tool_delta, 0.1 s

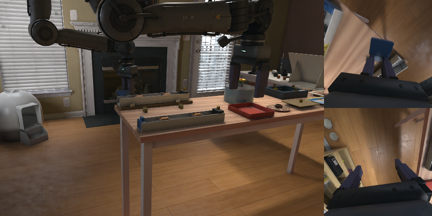R 248 147 670, 0 100 0, -40 0 92, 94. L -155 273 1127, 4 100 3, -80 2 61, 24. Base. Camera 399, 1 30 95, 100 -3 0

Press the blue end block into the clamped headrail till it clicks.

R500500500 L495512500502493516477 B500500500
